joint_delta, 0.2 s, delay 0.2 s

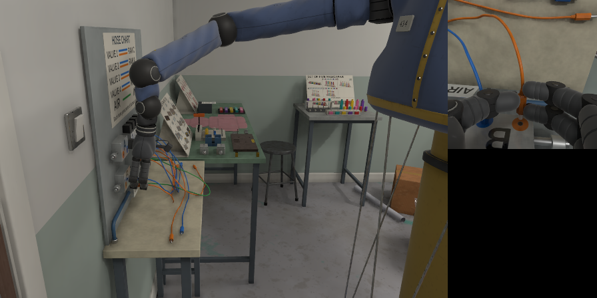R joints 81 36 -101 82 -70 -15 57, 890 -281 138, 15 -6 -99, 20 98 -3, 3, tips 0 -14 159, 15 9 161, -15 12 161. Torso joints 912. Base. Camera 870 773 606, -22 -92 -32, -97 23 1

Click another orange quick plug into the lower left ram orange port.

R500495500491500497501497t500513492i500488493m500487493 B500500500
